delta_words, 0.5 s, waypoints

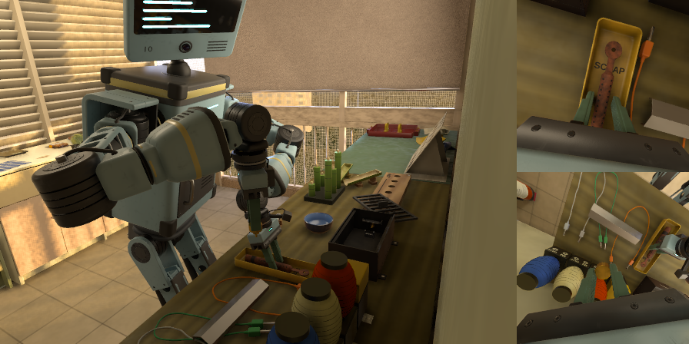R -29 320 635, 0 100 0, -16 0 99, 26. L 15 582 876, 28 95 -15, -48 1 -88, 32. Base. Camera 609, -2 32 95, 100 6 0

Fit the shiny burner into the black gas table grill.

R right 0 close 26 L up 125 away 10 cw 4 B500500500
